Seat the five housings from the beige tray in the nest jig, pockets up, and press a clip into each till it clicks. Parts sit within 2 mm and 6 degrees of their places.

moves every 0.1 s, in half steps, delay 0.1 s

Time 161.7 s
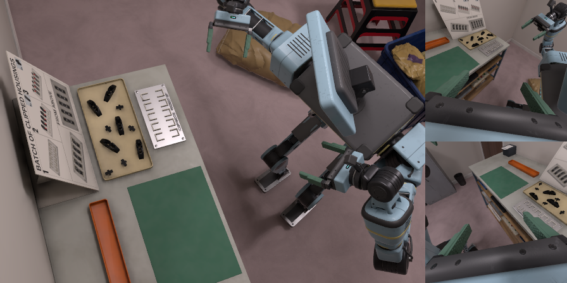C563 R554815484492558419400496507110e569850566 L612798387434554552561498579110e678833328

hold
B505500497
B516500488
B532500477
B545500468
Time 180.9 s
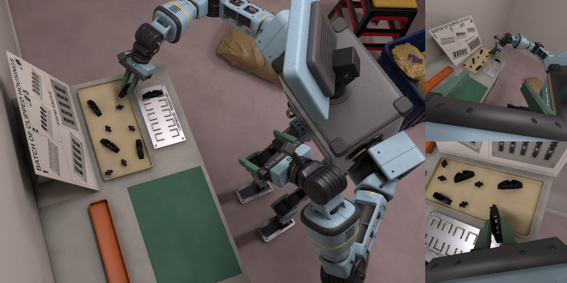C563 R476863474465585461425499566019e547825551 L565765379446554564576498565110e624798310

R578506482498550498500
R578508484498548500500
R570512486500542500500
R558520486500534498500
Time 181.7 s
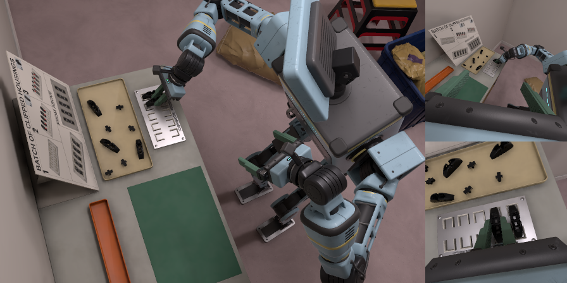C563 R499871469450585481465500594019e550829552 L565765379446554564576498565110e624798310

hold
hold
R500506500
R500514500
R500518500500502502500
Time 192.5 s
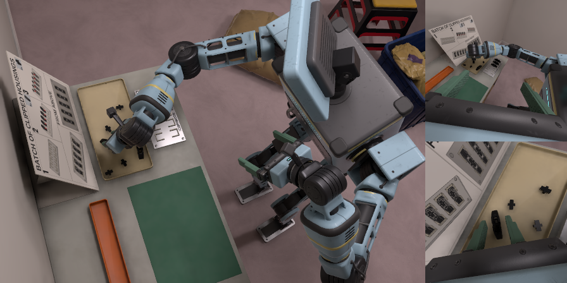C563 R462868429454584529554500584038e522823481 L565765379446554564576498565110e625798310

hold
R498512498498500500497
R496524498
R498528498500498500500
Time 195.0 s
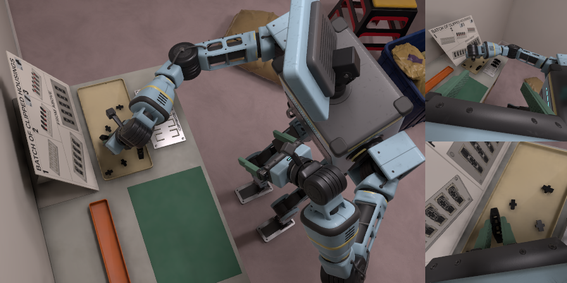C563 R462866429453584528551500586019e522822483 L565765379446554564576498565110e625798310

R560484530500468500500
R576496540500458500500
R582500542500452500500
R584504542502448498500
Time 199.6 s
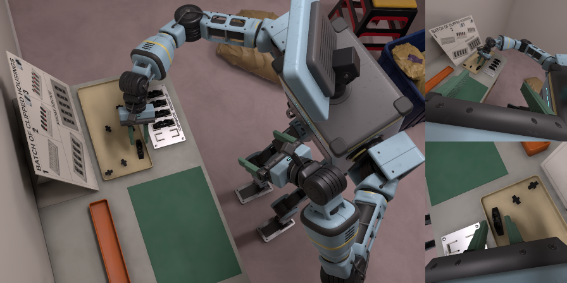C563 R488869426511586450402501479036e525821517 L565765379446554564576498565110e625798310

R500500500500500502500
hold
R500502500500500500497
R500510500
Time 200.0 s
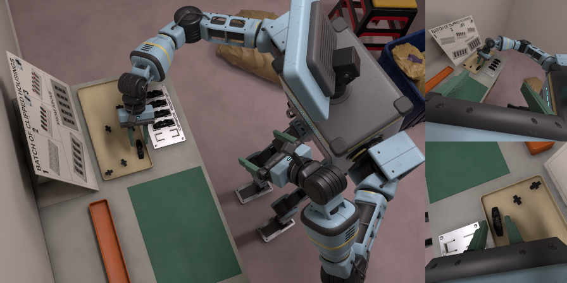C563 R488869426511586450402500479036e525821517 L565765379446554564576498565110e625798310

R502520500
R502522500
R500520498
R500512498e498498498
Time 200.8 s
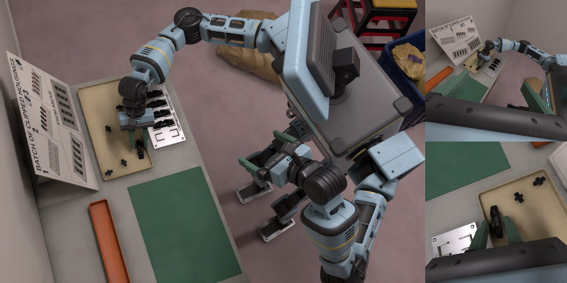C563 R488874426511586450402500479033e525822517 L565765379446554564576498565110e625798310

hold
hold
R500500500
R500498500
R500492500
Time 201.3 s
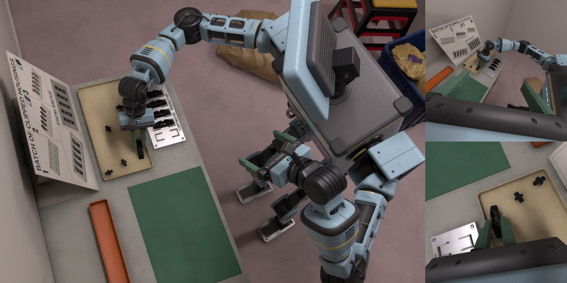C563 R488874426511586450402500479019e525822517 L565765379446554564576498565110e625798310

R500482500500500500490
R500470500
R500462500
R500474500
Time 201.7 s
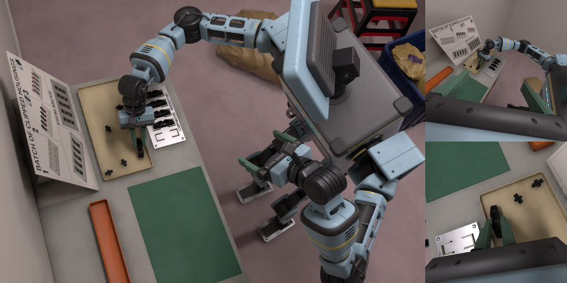C563 R488870426511586450402500479019e525820518 L565765379446554564576498565110e625798310

hold
R500500500
hold
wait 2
R502480502500506500500
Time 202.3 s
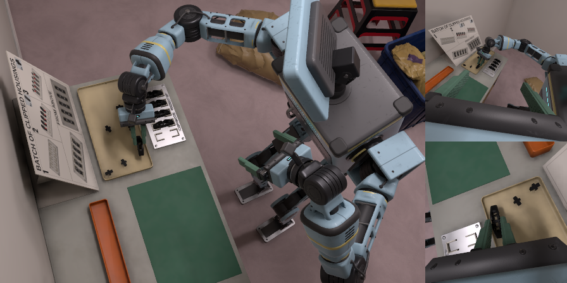C563 R488867426511586450402500479019e525820518 L565765379446554564576498565110e625798310

R506464504500516500500
R516468508500530502500
R528486512502544500500
R532496516500550500500
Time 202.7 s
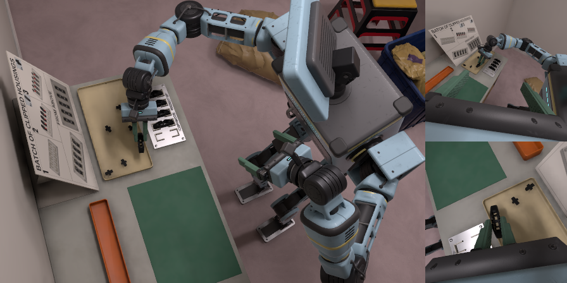C563 R489862427504586449400500491019e525817522 L565765379446554564576498565110e625798310

R530500516500550500500
R528502516500550498500
R528504516500550498500
R526504516500550500500
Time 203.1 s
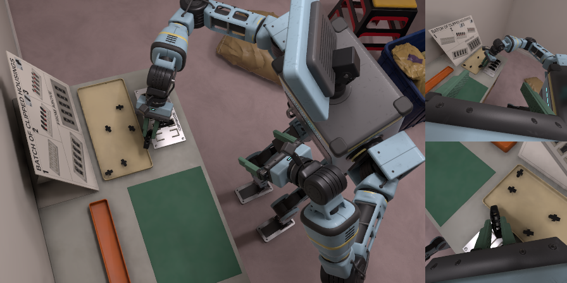C563 R497862431483586452405500533019e530816531 L565765379446554564576498565110e625798310

R526502516500550500500
R528502516500550500500e500498500
R528502518502550500500
R530502518502550498500
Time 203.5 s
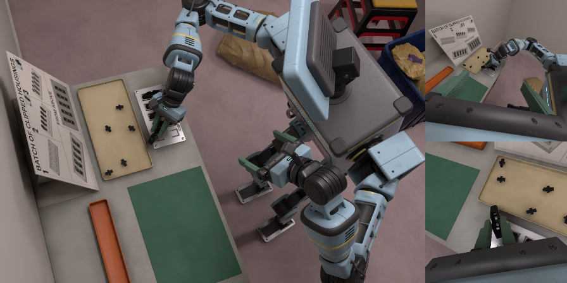C563 R503862434466586461424499565019e530816532 L565765379446554564576498565110e625798310

R530506520500552498500
R532512520500552500500
R532518518500548500500
R520528512500534500500
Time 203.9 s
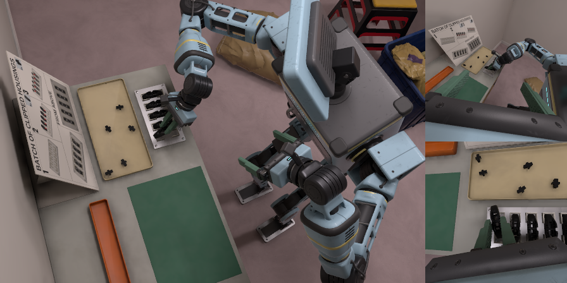C563 R510864439455586476453500589019e528820527 L565765379446554564576498565110e625798310

R508534506500520500500
R502522502500510500500
R500508500
hold
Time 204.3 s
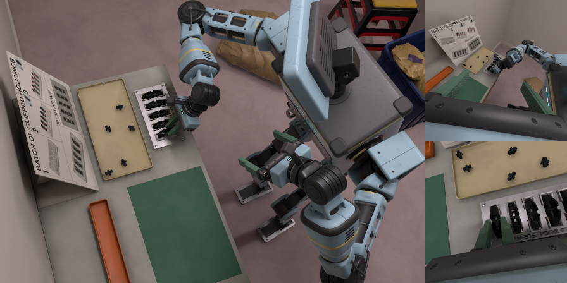C563 R512869440452586483466500594019e528823526 L565765379446554564576498565110e625798310

R500500500
R500500500
R498506500
R498512500
R500516498
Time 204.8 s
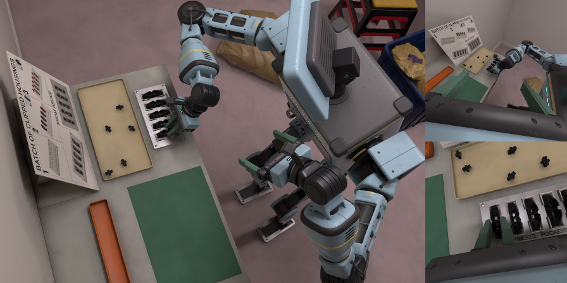C563 R512870440452586483466500594019e529824526 L565765379446554564576498565110e625798310

R500514498
R500512500
R500508500
R500504500500502498500
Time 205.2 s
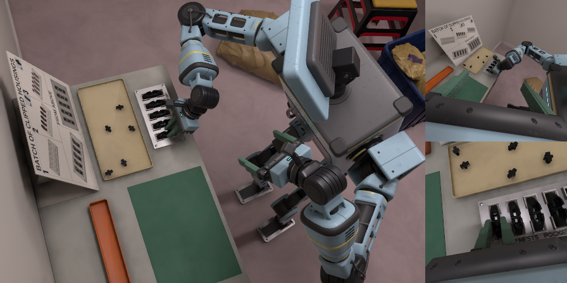C563 R512872440451586483466500594019e529825526 L565765379446554564576498565110e625798310

R500504500
hold
hold
R500502500500500500512
R500498500
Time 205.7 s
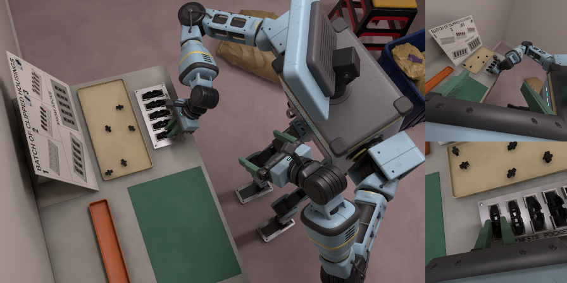C563 R512872440452586483467500594021e529825525 L565765379446554564576498565110e625798310

R500480500e496486496
R496462498500506500500e490478490
R480458486500522500500
R460466474500538500500
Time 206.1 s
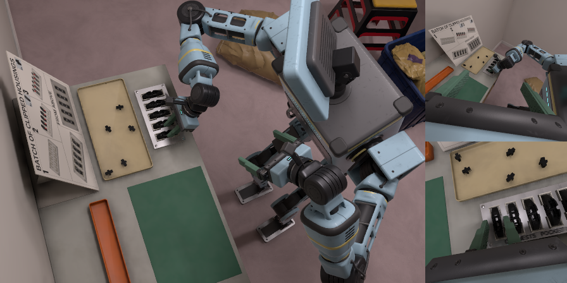C563 R510866439450586486474500596031e527822522 L565765379446554564576498565110e625798310

R450478466500546500500
R448492464500548500503
R450496466500550500500e484500418
R454498468502550502500e484480422
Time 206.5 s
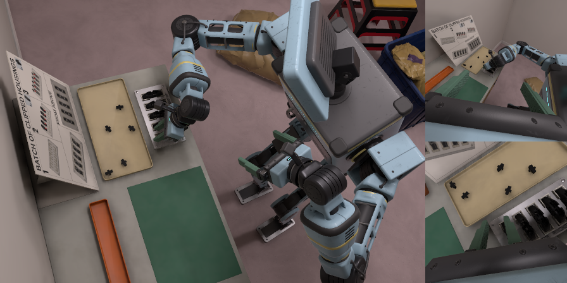C563 R500863432449586502504500600034e523823509 L565765379446554564576498565110e625798310

R456500468502548502500e484464422
R458502468500548502500e488462424
R458502468500550500500e494464422
R456500468500550500500e502468418
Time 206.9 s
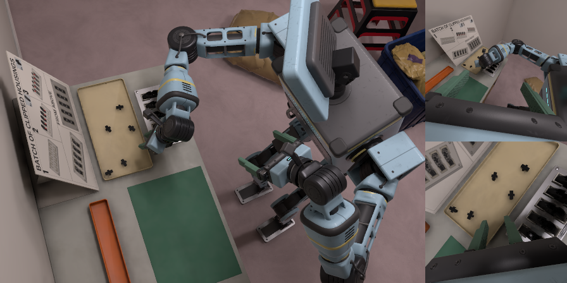C563 R490864425452585522541500591034e520817492 L565765379446554564576498565110e624798310

R454502466500548502500e508480414
R456506464500546502500
R460512466500542500500
R460510468500536500500
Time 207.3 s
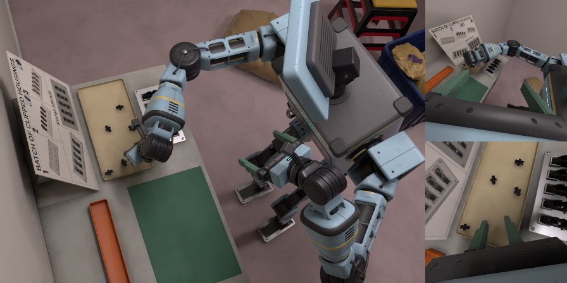C563 R479864417464585539574500568034e523813468 L565765379446554564576498565110e624798310

R470518476500528500500
R484528486500518500500
R494528496500510502500
R498516500
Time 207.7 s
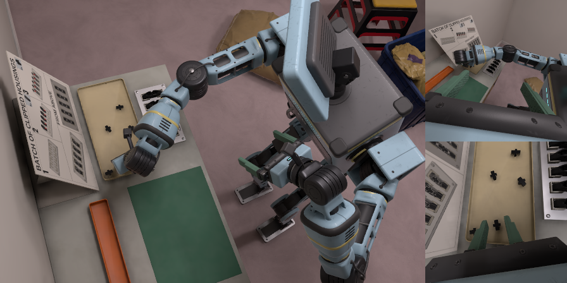C563 R475869414471585545584500555034e528815456 L565765379446554564576498565110e624798310

R498504500500500500500
hold
hold
hold
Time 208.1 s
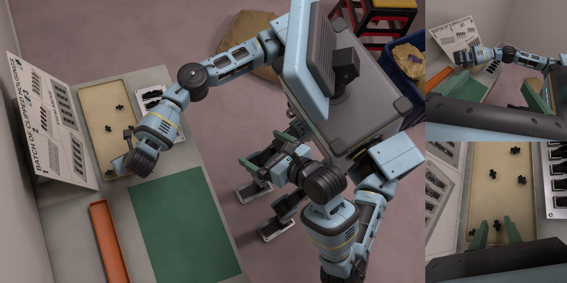C563 R475869414471585545584500555034e528815456 L565765379446554564576498565110e624798310

R498512500500498500496
R496522498
R498526498
R500522498
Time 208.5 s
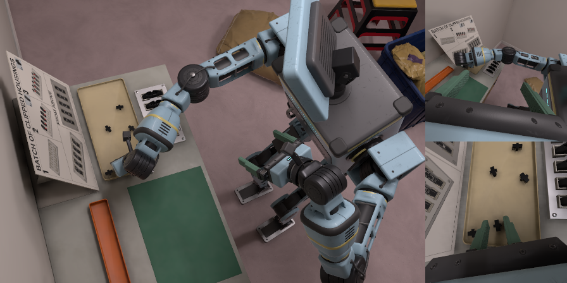C563 R474872414471584545583500555030e529816455 L565765379446554564576498565110e624798310

R500516500
R500508500
hold
hold
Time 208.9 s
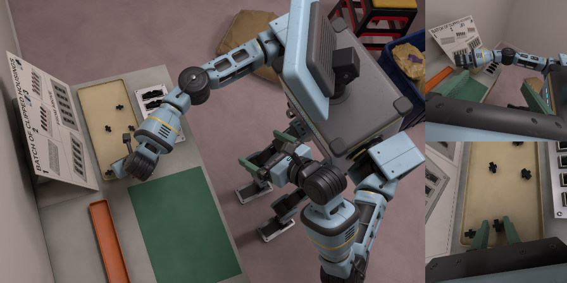C563 R474875414471584545583500555030e530818454 L565765379446554564576498565110e624798310

R500500500500500502482
hold
R500500500500500500500
hold
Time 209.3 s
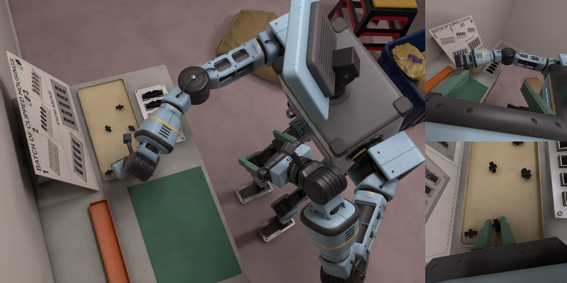C563 R474875414470584545583500555018e529818454 L565765379446554564576498565110e624798310

R500498500
R500490500500500500493
R500482500
R500470500500500500504
R500464500
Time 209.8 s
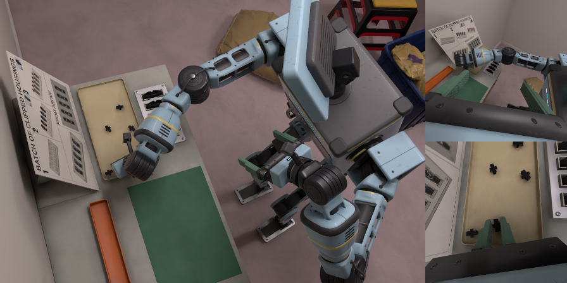C563 R474873413470584545583500555018e529816455 L565765379446554564576498565110e624798310

R500476500
R500492502
hold
hold
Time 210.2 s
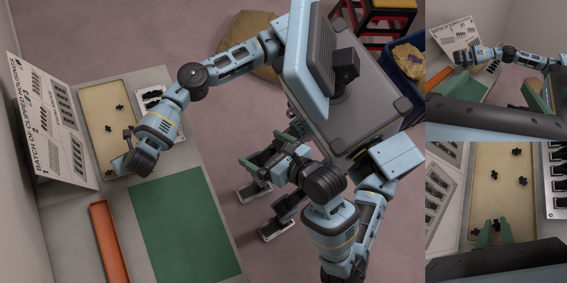C563 R474868414470584545583500555018e528814456 L565765379446554564576498565110e624798310

hold
hold
R504480504500494500500
R510462508500486500500
R520466518500476500500
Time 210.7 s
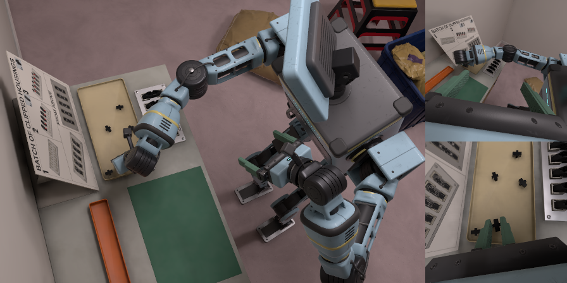C563 R475864414468584543580500560018e526812460 L565765379446554564576498565110e624798310

R532482528500468500500
R538490534500460500500
R542494538500454500500
R546498538500448500500
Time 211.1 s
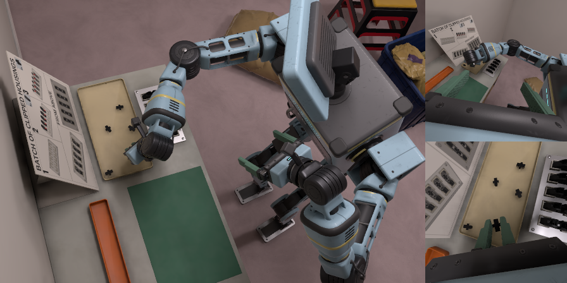C563 R483861421456584532559501580018e520812479 L565765379446554564576498565110e624798310

R546500536500446500500
R546500534502446500500
R546500534502444500500
R548498534500444498500
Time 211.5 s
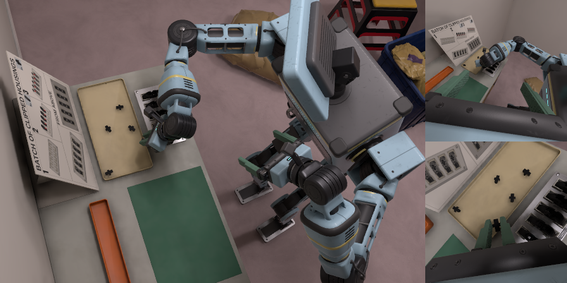C563 R494861428447584512522500598018e519811499 L565765379446554564576498565110e624798310

R550498536500446498500e512490586
R552502536500446500500e516488586
R554508538500448500500e522492586
R550516534500454500500
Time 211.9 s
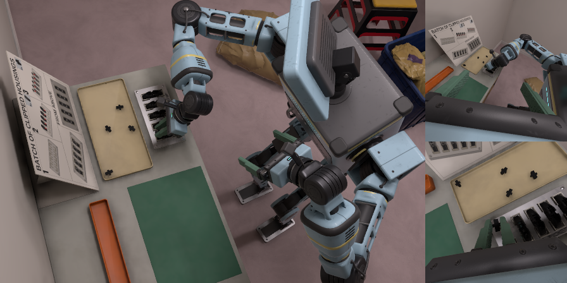C563 R504862435446584492486500599018e522809513 L565765379446554564576498565110e625798310

R532526520500470500500
R514534508500484498500
R502522502
hold
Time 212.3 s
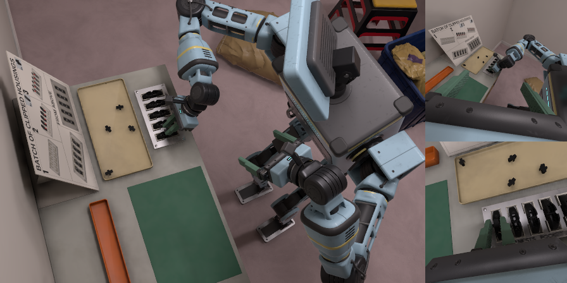C563 R510867439450584482466500594018e526811525 L565765379446554564576498565110e625798310

R500500500
hold
R500502500
R500508500
R502512502
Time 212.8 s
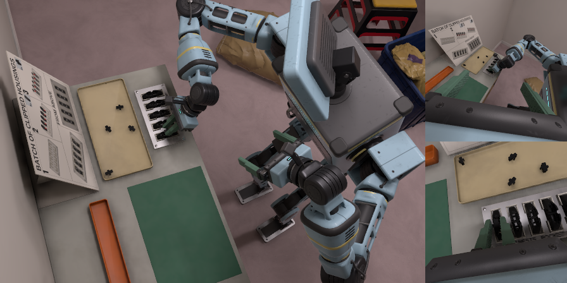C563 R510868439450584482466500594018e526812525 L565765379446554564576498565110e625798310

R502512502
R500510500500500502500
R498506498
R496504498
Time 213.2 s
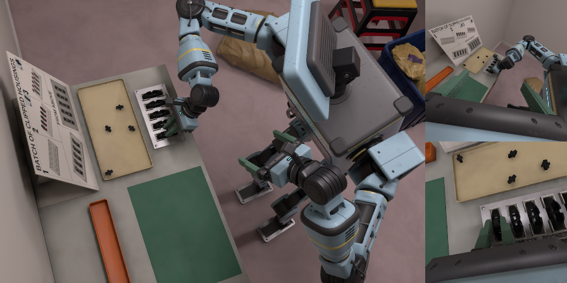C563 R510870439449584482466500594018e526813524 L565765379446554564576498565110e625798310

hold
R496502500
R496500498
hold
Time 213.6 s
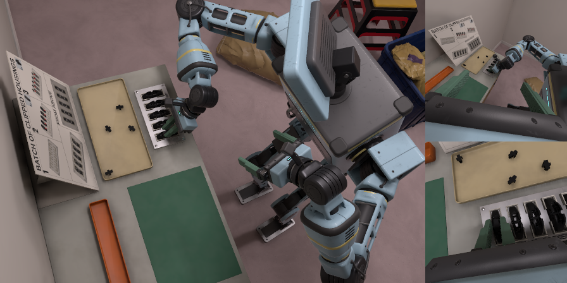C563 R509870439449584482466500594018e526813524 L565765379446554564576498565110e625798310

R500502500500500500500
R502504500
hold
R502502500
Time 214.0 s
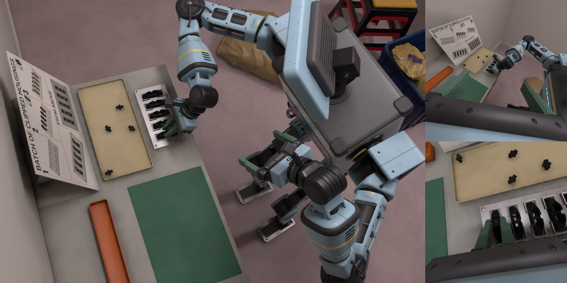C563 R509871439449584482466500594018e526813524 L565765379446554564576498565110e625798310

hold
hold
R500502500
R500504500500500500510
R500504500500500500507
